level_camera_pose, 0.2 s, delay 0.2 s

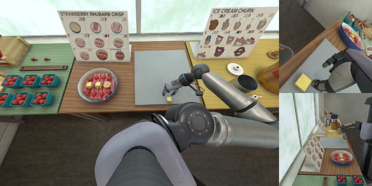R 169 513 207, -1 99 -16, -100 -1 -2, 21, tips 12 16 105, 12 63 105, 5 36 62, -8 34 55. Base. Head -26 67. Camera 581, 0 92 39, 100 0 0
R542628302499599484400499498021t500500500i500500500m500500500r500500500 B500500500 E500500

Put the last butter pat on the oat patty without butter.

R547632299500599483400500498021m500500499 E500499
